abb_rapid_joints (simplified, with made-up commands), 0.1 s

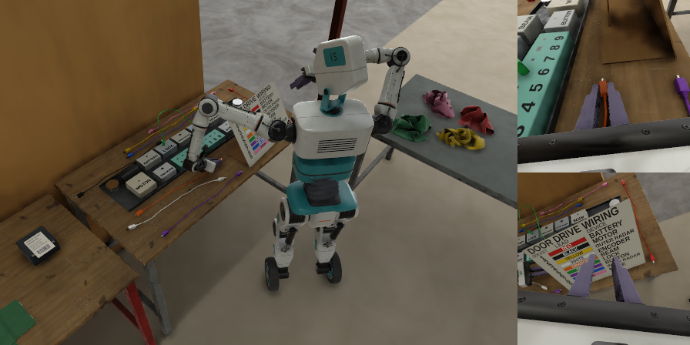R joints 137 23 -94 115 -72 56 -97, 374 82 363, 40 49 -78, 34 -86 -37, 31. L joints 132 61 121 98 -114 -77 2, 242 488 13, 62 -52 -59, -65 -76 0, 14. Torso joints 376. Base. Camera -1269 583 1496, 68 -14 -72, -16 -99 5
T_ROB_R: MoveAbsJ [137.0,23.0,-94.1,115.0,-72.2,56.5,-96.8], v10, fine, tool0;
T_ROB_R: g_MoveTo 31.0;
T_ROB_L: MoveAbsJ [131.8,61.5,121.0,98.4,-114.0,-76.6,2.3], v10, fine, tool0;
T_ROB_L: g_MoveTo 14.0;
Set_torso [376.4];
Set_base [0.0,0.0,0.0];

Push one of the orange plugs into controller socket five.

T_ROB_R: MoveAbsJ [137.0,23.1,-94.2,115.2,-72.4,56.3,-96.7], v10, fine, tool0;
T_ROB_L: MoveAbsJ [134.1,59.7,118.6,100.1,-114.1,-77.0,2.4], v100, fine, tool0;
T_ROB_L: g_MoveTo 0.0;
Set_torso [377.6];
